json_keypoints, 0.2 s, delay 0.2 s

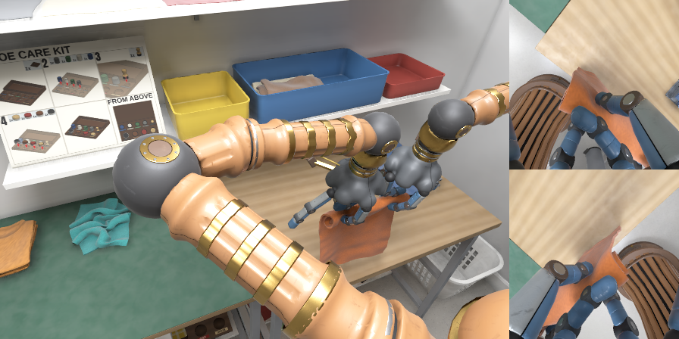R 552 -55 303, 20 6 -98, -98 0 -20, 13, tips 0 -16 180, 139 0 161, -1 17 181, 22 0 137. L 552 91 304, 20 -5 -98, 98 0 20, 13, tips 0 16 180, 139 0 161, 0 -17 181, 22 0 137. Base. Camera 79 498 920, 73 -26 -64, -33 -94 1
{"right": {"points": [527.1, -61.3, 420.7, 567.7, -54.5, 306.8, 535.4, -54.6, 300.1], "thumb": [0.0, -15.7, 180.3], "index": [139.3, -0.2, 161.0], "middle": [-0.8, 16.8, 180.9], "ring": [22.4, -0.2, 137.3]}, "left": {"points": [527.5, 96.7, 421.7, 568.0, 90.7, 307.7, 535.4, 90.7, 301.0], "thumb": [0.0, 15.8, 180.4], "index": [139.4, 0.0, 161.3], "middle": [-0.3, -17.0, 181.2], "ring": [22.4, 0.1, 137.4]}, "base": [0.0, 0.0, 0.000]}

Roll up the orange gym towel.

{"right": {"points": [527.0, -61.3, 420.8, 561.6, -54.5, 305.7, 541.5, -54.6, 301.5], "thumb": [0.0, -12.4, 178.7], "index": [138.9, -0.2, 161.3], "middle": [-0.4, 13.4, 178.8], "ring": [22.3, -0.2, 137.7]}, "left": {"points": [527.3, 96.7, 421.9, 561.3, 90.8, 306.6, 541.7, 90.8, 302.5], "thumb": [0.0, 12.3, 178.7], "index": [139.3, 0.0, 161.2], "middle": [0.3, -12.1, 179.0], "ring": [22.6, 0.2, 137.1]}, "base": [0.2, -0.1, 0.000]}
